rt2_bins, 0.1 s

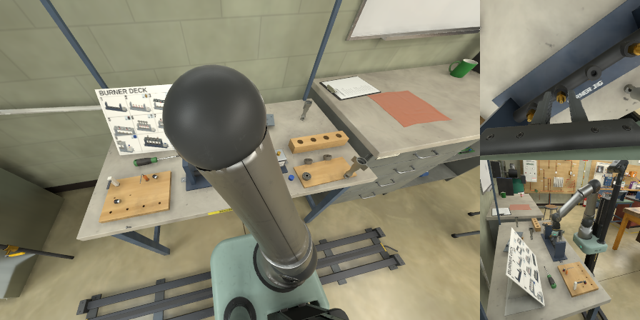R 420 139 74, 0 0 -100, -50 -87 0, 26. Base. Camera 5 135 636, 59 -12 -80, -20 -98 0

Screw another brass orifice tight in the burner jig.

0 128 128 128 128 128 125 195 128 128 128
